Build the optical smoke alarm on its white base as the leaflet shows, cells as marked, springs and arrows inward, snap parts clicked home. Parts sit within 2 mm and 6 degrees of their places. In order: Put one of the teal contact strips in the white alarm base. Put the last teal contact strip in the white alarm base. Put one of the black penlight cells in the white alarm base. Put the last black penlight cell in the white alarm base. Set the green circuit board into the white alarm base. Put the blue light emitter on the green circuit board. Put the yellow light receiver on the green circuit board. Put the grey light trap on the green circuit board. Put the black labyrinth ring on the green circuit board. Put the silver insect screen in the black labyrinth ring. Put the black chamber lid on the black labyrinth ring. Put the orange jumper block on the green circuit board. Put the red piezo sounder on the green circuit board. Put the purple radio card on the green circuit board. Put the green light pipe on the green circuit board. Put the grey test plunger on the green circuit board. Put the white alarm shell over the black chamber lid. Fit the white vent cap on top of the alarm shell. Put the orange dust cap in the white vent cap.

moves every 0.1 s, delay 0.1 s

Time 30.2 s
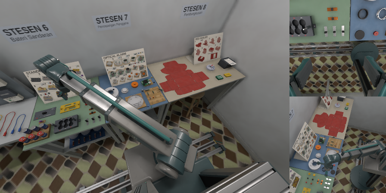C554 R390628345500600500594500535096e411579333

hold
B500497500
B500489500
B500478500
B500467500
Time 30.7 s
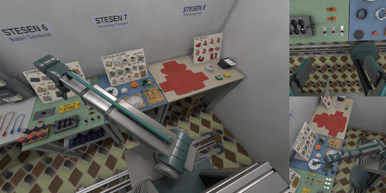C554 R390628345500600500594500535096e411579334

B500457500
B500449501
B500442501
B500436501
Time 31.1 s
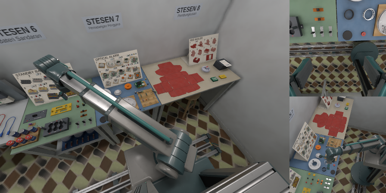C554 R390628345500600500594500535096e408579333

B500432500
B500431500
B500431500
B500433501
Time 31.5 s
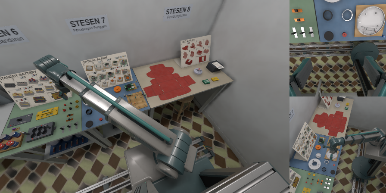C554 R390628345500600500594500535096e407579332

B500437501
B499443501
B499450500
B500458500
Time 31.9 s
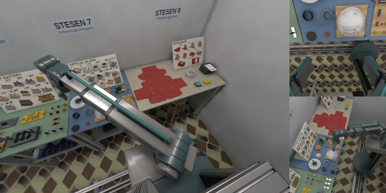C554 R390628345500600500594500535096e408579333

B500468500
B500478500
B500489500
hold
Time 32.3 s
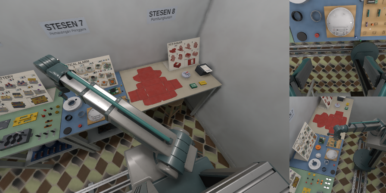C554 R390628345500600500594500535096e410579333

hold
hold
hold
hold
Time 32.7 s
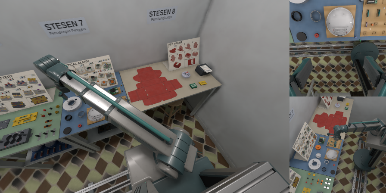C554 R390628345500600500594500535096e411579333

hold
R509509508500500500460
R519520517500500500460
R531533529500501500460
R539541536500501500460
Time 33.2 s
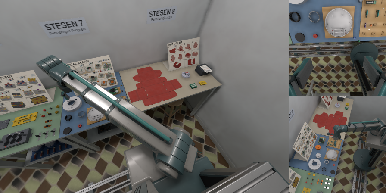C554 R392631347500600500594500535092e413581335

R544545540500501500460
R546547541500501500460
R546547542500501500460
R546547542501501500460
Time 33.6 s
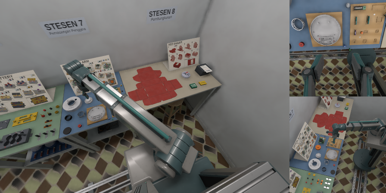C554 R408647362500600499594500534056e429597349

R546548542501501500460
R545550540
R541553537501501499461
R535554532
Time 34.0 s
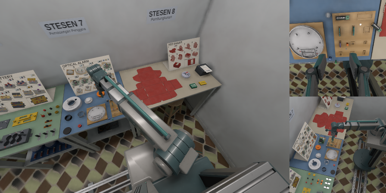C554 R422662374499600500594501533041e439608357

R524548522
R514539513500500500500
R506524505
R502512502
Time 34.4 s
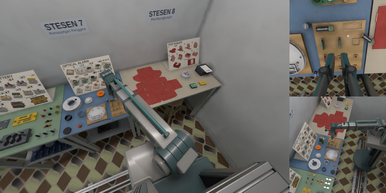C554 R431679383500600500595500533013e447622364

hold
R500501500
hold
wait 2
R502507498500499500500
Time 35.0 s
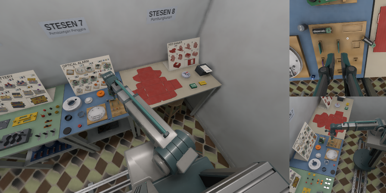C554 R432682384500600500595500533013e448625364

R504515495500498500500
R504522495
R502524497
R501524499500499500500
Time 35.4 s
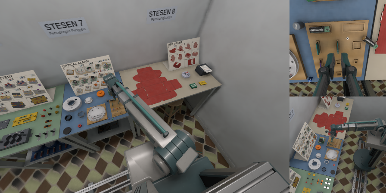C554 R433688382500600500594500534013e449630363

R500524500
R500524500
R500522500
R500518500
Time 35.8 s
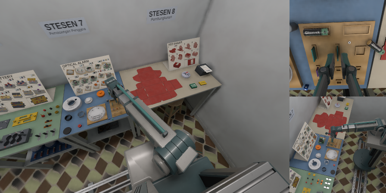C554 R433696382500600500594500535013e449637363

R500512500
hold
R500503500
hold
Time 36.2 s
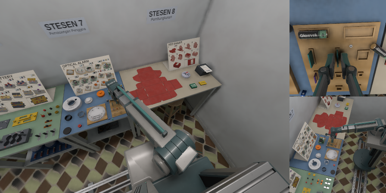C554 R433700382500600500594500535013e449639363

R500500500500500500487
hold
hold
hold
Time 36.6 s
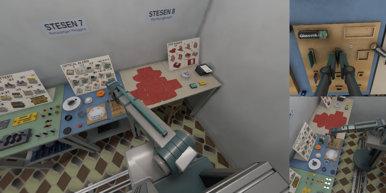C554 R433700382500600500594500535002e449639363

hold
hold
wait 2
R498486498500496500500
R495474495500489500500
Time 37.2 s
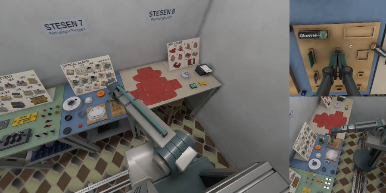C554 R433699382500600500594500535002e449639363

R487471489500474500500
R480479482500460500500
R474489478500450500500
R472495476500446500500
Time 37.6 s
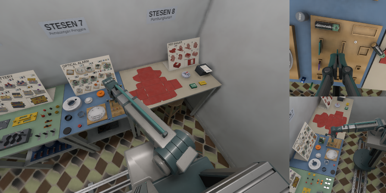C554 R429691379500600500582500557002e446632360

R472497475500445500500
R472498475500445500500
R473498476500445500500
R473498476499445500500
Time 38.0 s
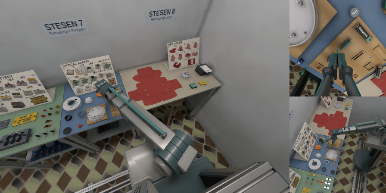C554 R419690370500600500524499597002e436631352

R472498476499445500500
R472498475499445500500
R472498475500445501500
R473498475500445501500
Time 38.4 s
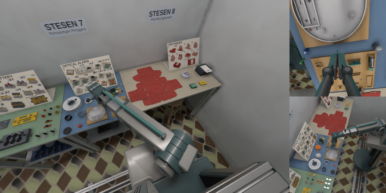C554 R409689361501600500460500592002e428630345

R473498476500444501500
R473498476500444500500
R472498476500444500500
R472499476500445500500
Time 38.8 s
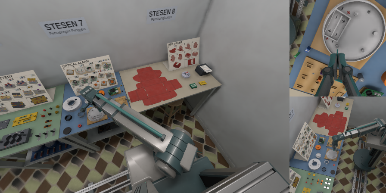C554 R400688353500600500413500548002e420630338

R472501476499446500500
R474503476499448500500
R478508480500456500500
R484513485500467500500
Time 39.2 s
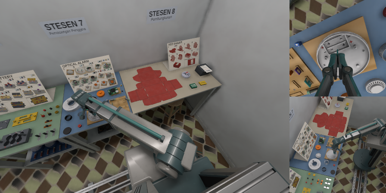C554 R392689346500600500400500495002e413630334

R491515492500481500500
R496513497
R499508500
R500504500
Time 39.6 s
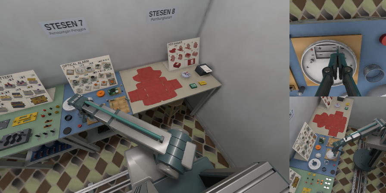C554 R387693342500600500406500465002e409634330

hold
hold
hold
R500502499
R500503499
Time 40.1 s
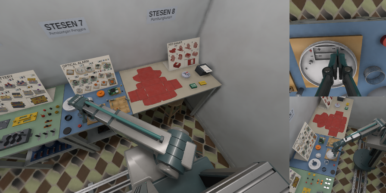C554 R387694342500600500406500465002e409635330

R500503499
R500502499
hold
hold
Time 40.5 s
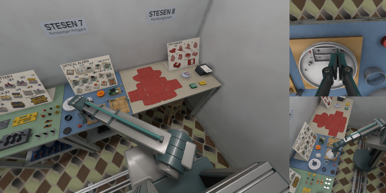C554 R387695342500600500406500466002e409636330

hold
R500502500500500501500
R500504500
R500507500
R500507500
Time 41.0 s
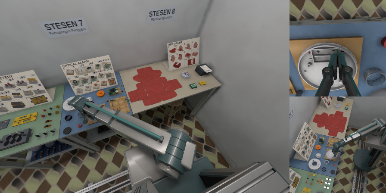C554 R387696341499600500406500466002e410637330

R500506500500500499500
hold
hold
hold
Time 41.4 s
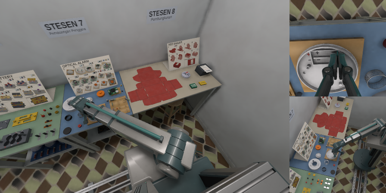C554 R387697342500600500406500466002e409638330

R500501500500500500510
R500501500500500500506
hold
hold
hold
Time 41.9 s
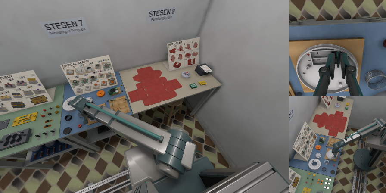C554 R387698341500600500406500466012e409638330

hold
R500493501
R501482501
R509475509
R521475522
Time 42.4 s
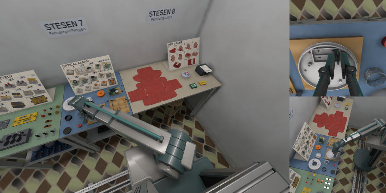C554 R388694342500600500406500466012e409636330

R533481537
R541488546500499500500
R545493550
R547496551
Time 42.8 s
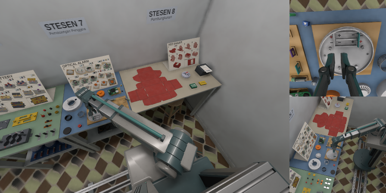C554 R398688354500600500406500465012e418630338

R546497551
R545500549
R538504542
R528510530
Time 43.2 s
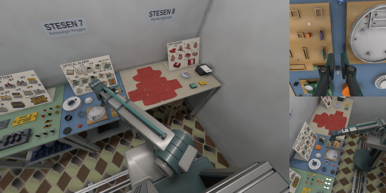C554 R414687371500600500406500465012e431629353

R516511518
R508509509
hold
hold
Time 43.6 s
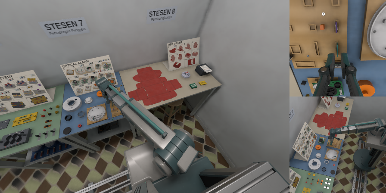C554 R420691378500600500406500465012e437632360

hold
hold
R500509499
R500518498
R500523498
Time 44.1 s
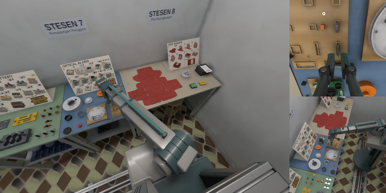C554 R420693377500600500406500465012e437634359

R500521499
R500515499
R500510500
hold
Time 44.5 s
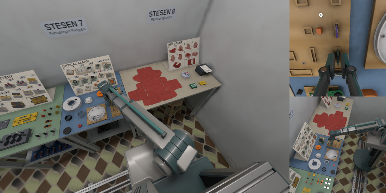C554 R420699377500600500406500465012e437638359

hold
hold
R500500500500500500488
hold
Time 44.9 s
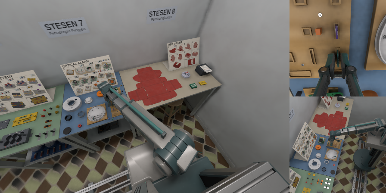C554 R420700377500600500406500465012e437639359

hold
hold
hold
hold
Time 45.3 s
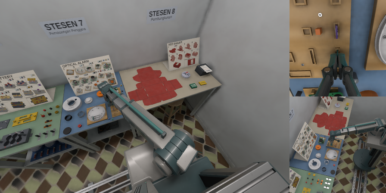C554 R420700377500600500406500465002e437639359

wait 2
R499488498
R497476494
R487471480
R476475464
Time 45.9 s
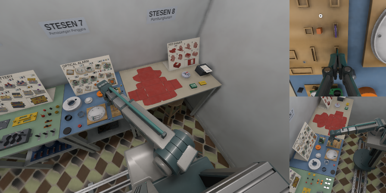C554 R419695376500600500406500465002e437637359

R467483450
R463489444
R464495444
R466500448
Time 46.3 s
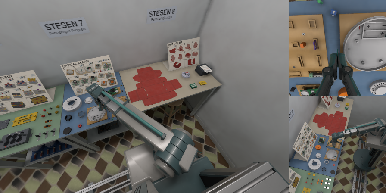C554 R407689357501600501406501465002e427630342

R475507461
R483512475
R492514488
R496512495
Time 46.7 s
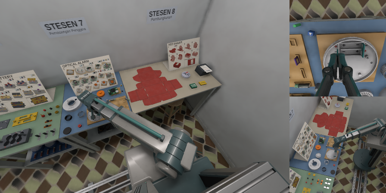C554 R400691347500600501406501465002e422632334

R499508499
hold
hold
hold
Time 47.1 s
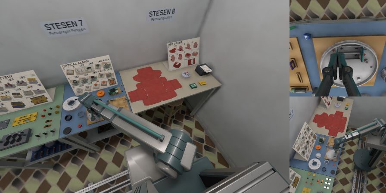C554 R400694346500600500406500465002e421635333

R500503500
R500506500
R500507500
R500506500
R500506500
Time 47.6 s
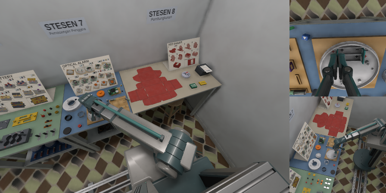C554 R400696346500600500406500465002e421636333

R500507500
hold
hold
hold
